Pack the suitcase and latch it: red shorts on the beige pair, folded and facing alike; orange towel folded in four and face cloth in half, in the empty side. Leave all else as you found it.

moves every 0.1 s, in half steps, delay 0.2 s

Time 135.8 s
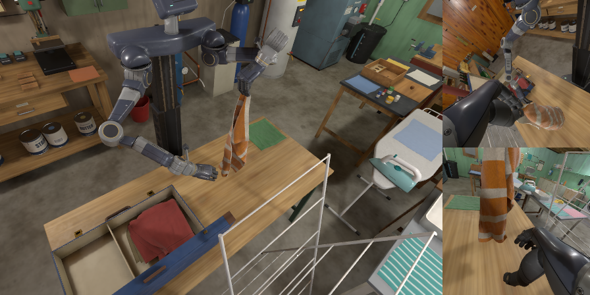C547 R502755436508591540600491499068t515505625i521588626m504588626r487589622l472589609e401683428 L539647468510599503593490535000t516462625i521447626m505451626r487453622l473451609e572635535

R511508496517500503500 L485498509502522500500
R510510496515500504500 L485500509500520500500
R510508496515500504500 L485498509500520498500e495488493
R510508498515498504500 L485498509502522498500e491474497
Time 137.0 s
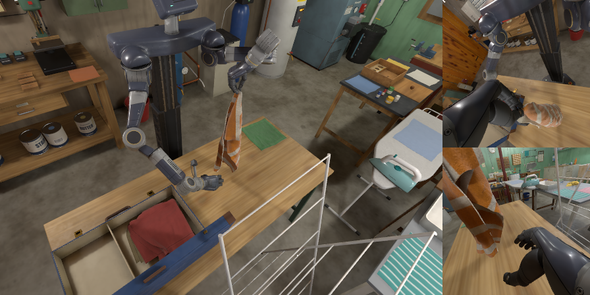C547 R509761433501571570600500499068t515505625i521588626m504588626r487589622l472589609e423692431 L531647472514599499598486488000t517462625i521447626m505451626r487453622l473451609e568631528

hold
hold
hold
hold
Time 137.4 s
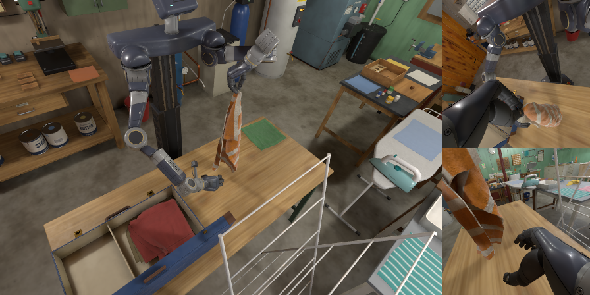C547 R509761434501571571600500499068t515505625i521588626m504588626r487589622l472589609e424692431 L530647472513599498598486487000t517462625i521447626m505451626r487453622l473451609e568630529

hold
hold
hold
hold
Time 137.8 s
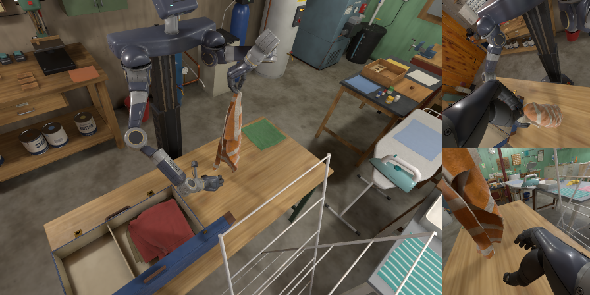C547 R509761434501571571600500499068t515505625i521588626m504588626r487589622l472589609e424692431 L530647472513599498598486487000t517462625i521447626m505451626r487453622l473451609e568630529

hold
hold
hold
hold
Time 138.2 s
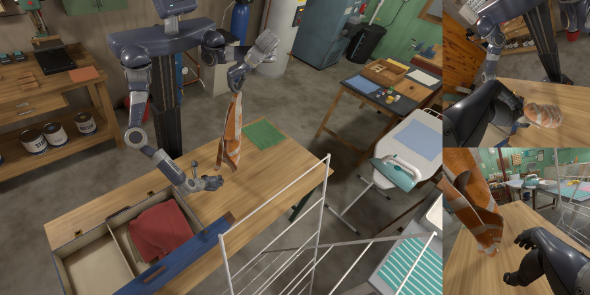C547 R509761434501571571600500499068t515505625i521588626m504588626r487589622l472589609e424692431 L530647472513599498598486487000t517462625i521447626m505451626r487453622l473451609e568630529

hold
hold
hold
hold
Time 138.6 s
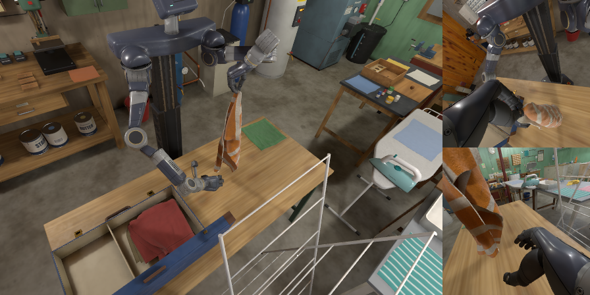C547 R509761434501571571600500499068t515505625i521588626m504588626r487589622l472589609e424692431 L530647472513599498598486487000t517462625i521447626m505451626r487453622l473451609e568630529

hold
hold
hold
R511500516500494500500t500504500i500496500m500495500r500495500l500496500
R523500528498488500500l500496500
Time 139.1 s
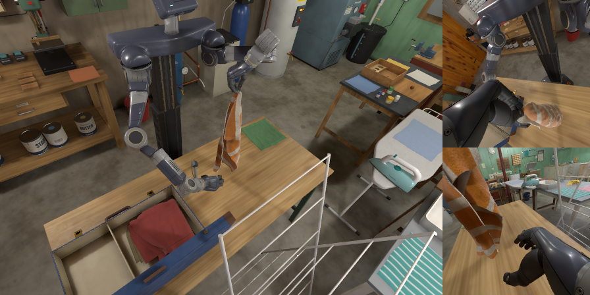C547 R509761434501571571600500499068t515505625i521588626m504588626r487589622l472589609e424692431 L530647472513599498598486487000t517462625i521447626m505451626r487453622l473451609e568630529

R526500534496486499500t500504500i500496500m500495500r500495500l500498500
R526500534496486499500t501500500i500501500m500500499r500497500l499501499e543492503 L501500504
R526500534498486500500t500507500i500496500m500498499l499502498
R526500532498486500500t500502500i500498500m500499500l499505498
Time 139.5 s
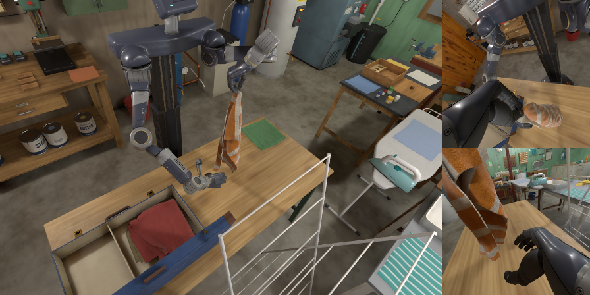C547 R514762439495572569600500507060t515509625i521584626m504583626r487584622l473583611e429692432 L530647472513599498598486487000t517462625i521447626m505451626r487453622l473451609e568630528

R526498534498486498500t500507500i500496500m500497500l500501498
R524498534496484499500t500499500i500499500m500499500
R524500532496486499500l500499500
R524502532498488498500
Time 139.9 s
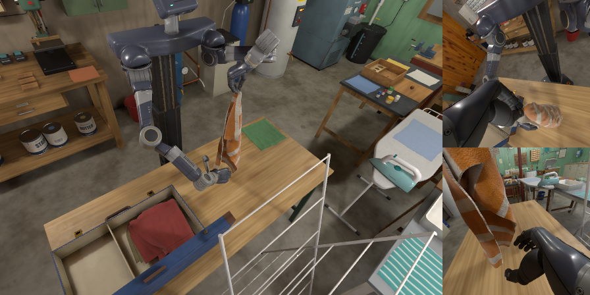C547 R520762446487573567598500519053t515514625i521582626m504582625r487582622l473585609e438691433 L530647472513599498598486487000t517462625i521447626m505451626r487453622l473451609e568630529

R511508527498492500500
R495516521
R487520518
R485520519
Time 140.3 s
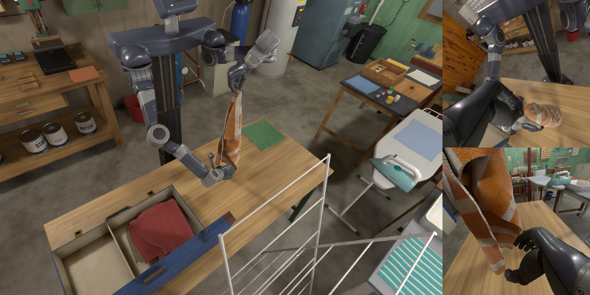C547 R524764451482574564596500526054t515512625i521581626m504581625r487582622l472585609e445691436 L531647472513599498598486487000t517462625i521447626m505451626r487453622l473451609e568630529

R487518518
R489518518
R489520518e503506504
R489520520
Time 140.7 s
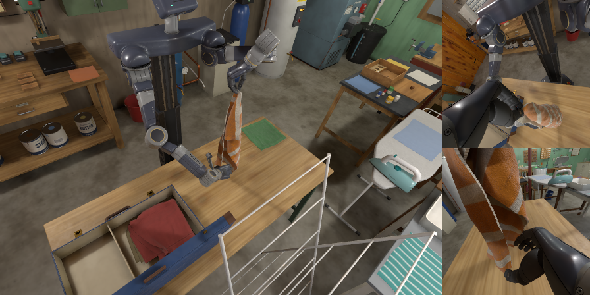C547 R521768455482574565597500526054t515512625i521581626m504581625r487582622l472585609e443694437 L530647472513599498598486487000t517462625i521447626m505451626r487453622l473451609e568630529

R491518518
R489518518
R489520518
R489518518
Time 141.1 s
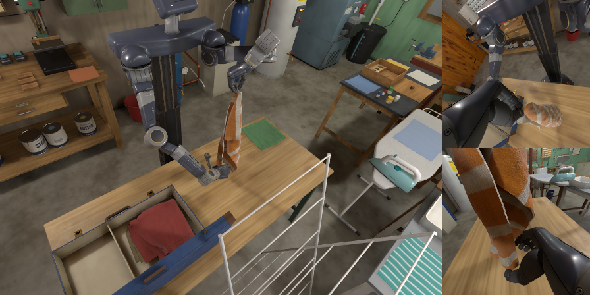C547 R520773459482574564597500526055t515512625i521581626m504581625r487582622l472585609e442696438 L531647472513599498598486487000t517462625i521447626m505451626r487453622l473451609e568630529

R492510512
hold
hold
hold
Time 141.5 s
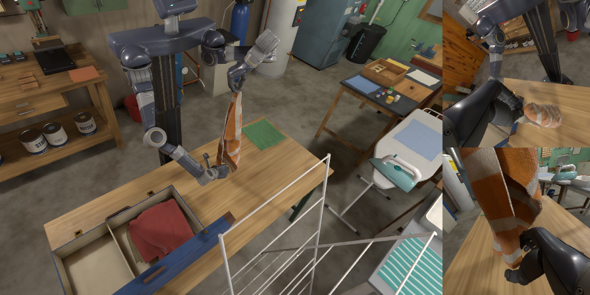C547 R518776462482574565597500526055t515512625i521581626m504581625r487582622l472585609e441698440 L530647472513599498598486487000t517462625i521447626m505451626r487453622l473451609e568630529

hold
hold
hold
hold
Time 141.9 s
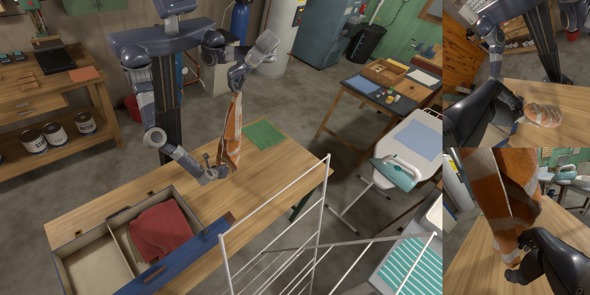C547 R518776462482574565597500526055t515512625i521581626m504581625r487582622l472585609e441698440 L531647472513599498598486487000t517462625i521447626m505451626r487453622l473451609e568630529

hold
Rt500505500i500495500m500495500r500495500l500495500
hold
Ri500495500m500495500r500495500l500495500
Rt500504500i500494500m500495500r500495500l500495500
Rt500504500i500494500m500495500r500495500l500495500
